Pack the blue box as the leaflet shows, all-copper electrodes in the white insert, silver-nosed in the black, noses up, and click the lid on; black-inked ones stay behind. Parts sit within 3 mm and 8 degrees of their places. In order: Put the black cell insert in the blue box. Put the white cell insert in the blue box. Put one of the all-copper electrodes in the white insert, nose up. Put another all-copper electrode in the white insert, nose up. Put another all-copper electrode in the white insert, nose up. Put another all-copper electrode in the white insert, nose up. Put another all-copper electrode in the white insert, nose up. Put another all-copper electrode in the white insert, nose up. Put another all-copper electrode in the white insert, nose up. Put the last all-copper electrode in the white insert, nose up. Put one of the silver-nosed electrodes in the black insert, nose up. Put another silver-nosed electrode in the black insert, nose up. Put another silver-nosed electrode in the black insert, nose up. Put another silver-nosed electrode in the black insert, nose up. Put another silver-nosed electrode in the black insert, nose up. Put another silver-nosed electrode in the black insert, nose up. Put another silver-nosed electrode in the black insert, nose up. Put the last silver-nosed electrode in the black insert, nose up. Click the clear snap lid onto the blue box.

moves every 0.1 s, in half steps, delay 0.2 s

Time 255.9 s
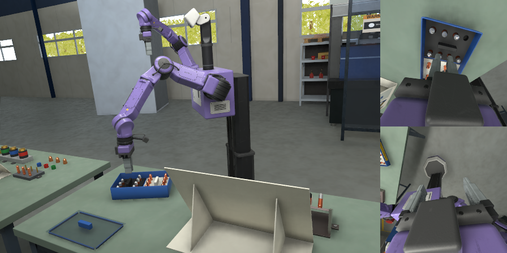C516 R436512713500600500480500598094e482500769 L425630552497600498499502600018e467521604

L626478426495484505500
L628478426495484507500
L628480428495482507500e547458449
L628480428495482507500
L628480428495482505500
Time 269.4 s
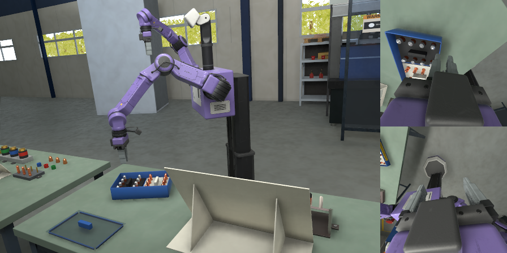C516 R436512713500600500480500598094e482499769 L410626584500600500506500600018e469517612

L503448592e533458508
L502458573e525470506
L501470555502500500500
L500480535
L501490518
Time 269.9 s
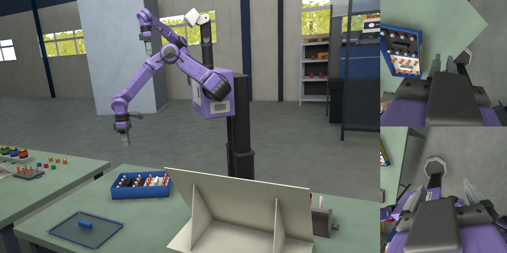C516 R436512713500600500480500598094e482500769 L410615603500600500506500600018e476509614

L501496506500500500500
hold
hold
hold
B498500506
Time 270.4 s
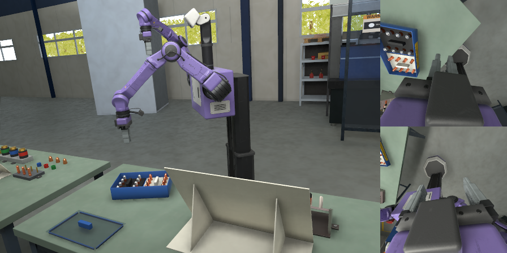C516 R436512713500600500480500598094e482500769 L410613606500600500506500600018e477508615

B495500518
B491500531
B487499543
R505498495 L505498497 B484499554
L505498497 B481499563
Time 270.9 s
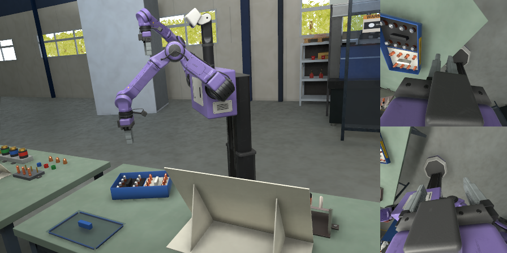C516 R436512704500600500470500595094e478500765 L422613595500600500496500600018e485508612

R503498496 B479499570
L502500498 B477498576
B476498579
B476498579
R502500500 B476498577
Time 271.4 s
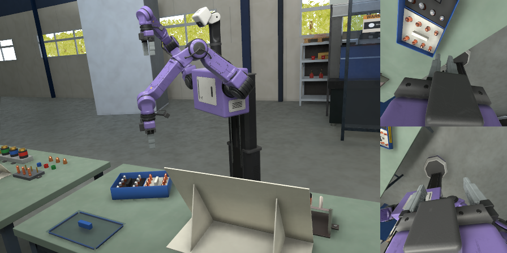C516 R442512683500600500448500586094e467499751 L454613573500600500473500596018e513508604

B477498575
B479499570
B482499562
B485499553
L496500501 B488499543
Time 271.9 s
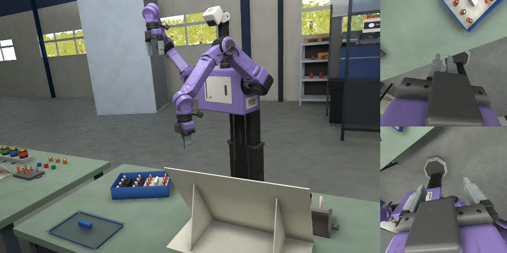C516 R454512663500600500428500569094e460499735 L493613560500600500449500586018e542508605

B491499530
R498500502 B495499517
R497500504 L496500501 B500500506
R495500503 B509500501
B520500499
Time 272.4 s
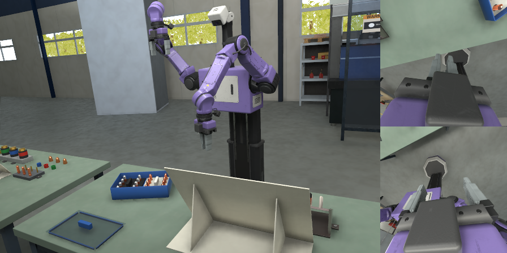C516 R460511656500600500422500562094e458499728 L508613558500600500441500581018e553508607

B532500499
B542500500
B551500500
B558500498
B564500497
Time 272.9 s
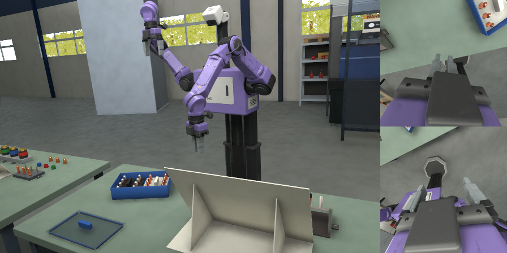C516 R448511644500600500422500563094e448500716 L496613545500600500442500581018e541508593

B568500496
L498500500 B570500495
B569499494
B567499494
B563500496
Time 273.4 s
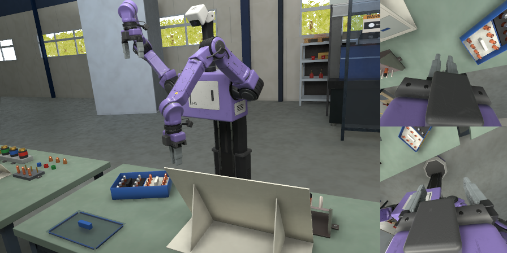C516 R425512618500600500423500564094e426499691 L471613518500600500443500582018e517508567

B557500498
B549500497
B540500497
B530500498
B519500498
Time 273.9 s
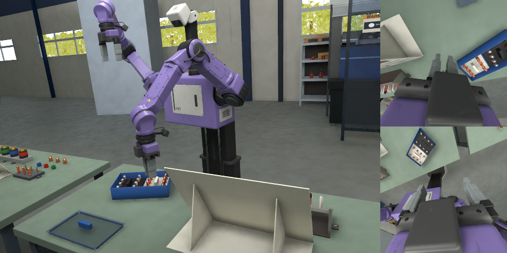C516 R406512597500600500424500565094e409499670 L451614497500600500444500583018e498508545

B508500497
B501500490
B499500476
R503498507 L501498504 B499500459
L495500503 B500500445
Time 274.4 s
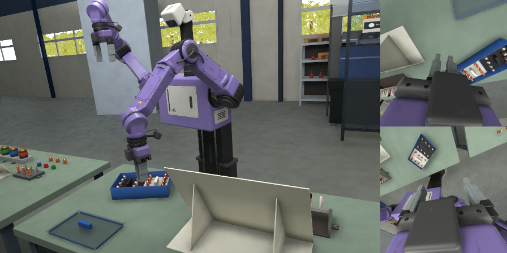C516 R403511597500600500426500567094e407499669 L445613495500600500446500584018e493508542

B500500435
R495502503 L493500503 B500500428
B500500425
B500500425
B500500429
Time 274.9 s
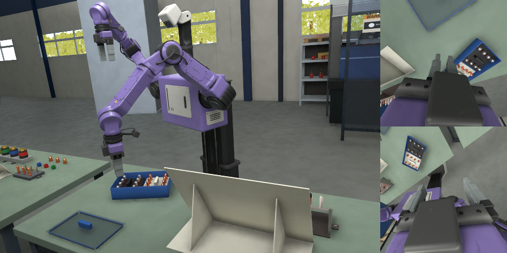C516 R399512622500600500443500582094e420500691 L416613513500600500467500594018e474508547

B500500436
B500500447
B500500461
L503500496 B500500476
hold
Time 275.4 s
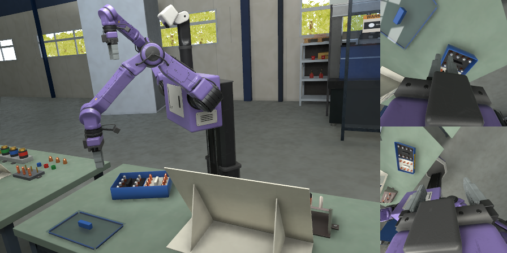C516 R401512646500600500463500593094e436500708 L394613536500600500489500599018e459508556

R501498494 L505500495
hold
hold
hold
hold
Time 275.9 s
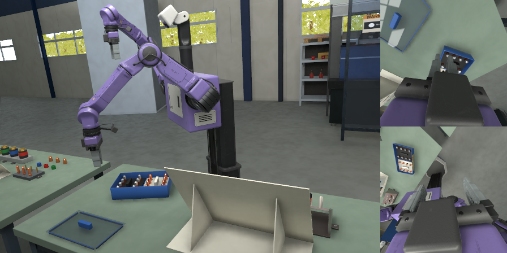C516 R402511646500600500464500593094e438499709 L394613536500600500490500599018e458508556

hold
hold
hold
L500506488500504500504
L498512473500510500500
L496522449500520500500
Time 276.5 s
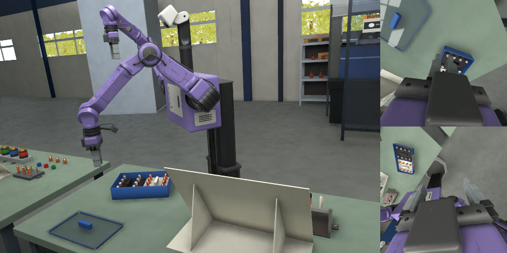C516 R402512646500600500464500593094e438499709 L394613536500600500490500599020e458508556

L494530426500528500504
L494540402500536500500
L493546387500540500504
L492550379500544500500
L492552377500546502504
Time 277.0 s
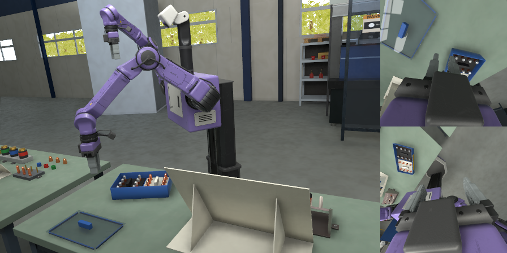C516 R402512646500600500464500593094e438500709 L393619523500600500507500600030e455514544

L492556381500546502500
L493564385500542502500
L495570400498536502500
L496576418498530500500
L497570445498522502500
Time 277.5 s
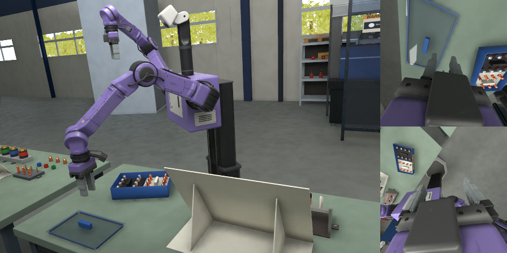C516 R402511646500600500464500593094e438500709 L391630499500600501537499593034e453529527

L497562467498514502505
L499546484
L499532494
L498520498500500500497
L498512500
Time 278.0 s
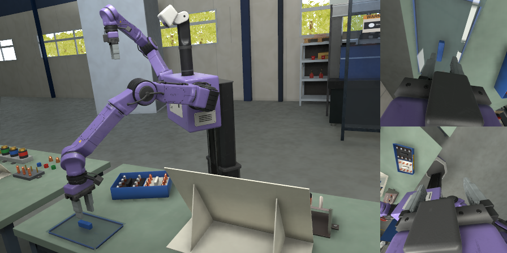C516 R402512646500600500464500593094e438499709 L391643489500600500549500587039e451540522

hold
hold
hold
hold
hold
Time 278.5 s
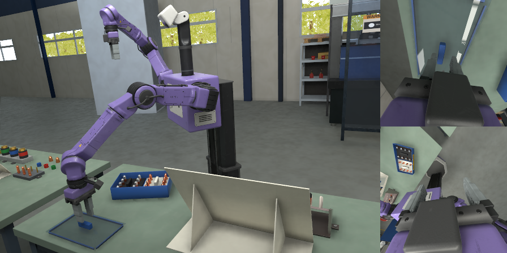C516 R402512646500600500464500593094e438499709 L391645489500600500549500587036e451542522

hold
L500502500
L499506496
L497508493500498500500
L495510491
L493510493500498502500
L497514495
L498514498
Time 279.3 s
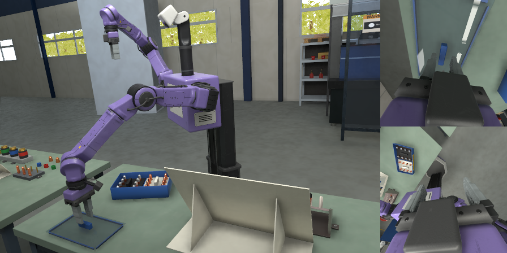C516 R402512646500600500464500593094e438499709 L390647488500600500548500588036e451544521

L500514500
L500514500
L500516500
L500516500
L500514500
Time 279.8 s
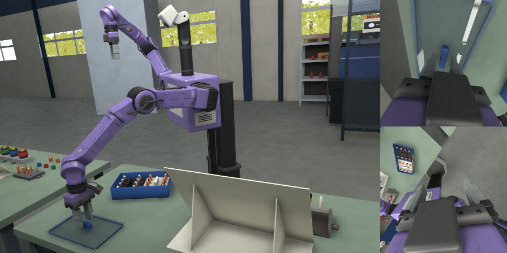C516 R402512646500600500464500593094e438499709 L390650488500600500548500588036e450547521

L500514500
L500514500
L500512500
hold
hold
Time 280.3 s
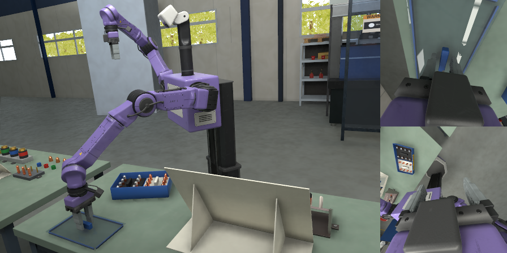C516 R402512646500600500464500593094e438499709 L390653488500600500548500588036e450550521

L500500500500500500464
hold
hold
hold
hold
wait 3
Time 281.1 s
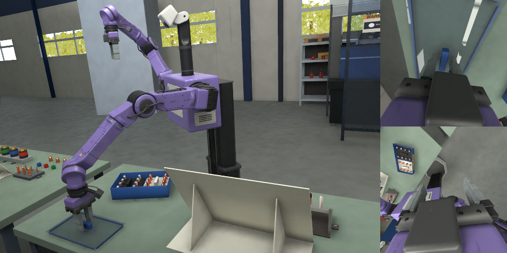C516 R402512646500600500464500593094e438499709 L390653488500600500548500588015e450550521

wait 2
L500484500
L500466502
L501436506500498500500
L503414519
L508404548500494500500
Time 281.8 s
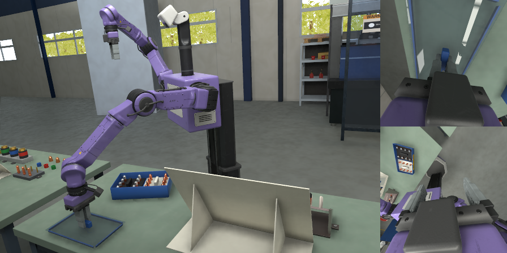C516 R401512646500600500464500593094e438499709 L390647488500600500547500588015e450546521

L513412579500490500500
L520432609500484498500
L527452628500480498500
L538466636500478498500e508416585
L546472636500478498500e511422589
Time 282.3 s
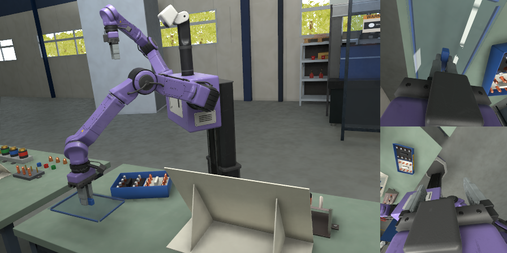C516 R402512646500600500464500593094e438499709 L392633504499600500540501592015e453526530

L559474632500478498500
L568474627500478498500
L579474623502478498500
L590472615502478498500
L599474608502478498500
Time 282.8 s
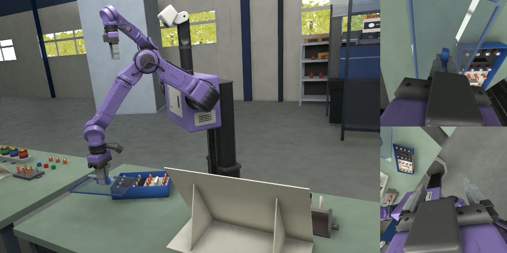C516 R402512646500600500464500593094e438499709 L405627533500600499524501597015e457510548

L607474599500478498500
L607480587500480498500
L603486574500482498500e558456542
L587500559500486498500e542470525
L568514544500488498500
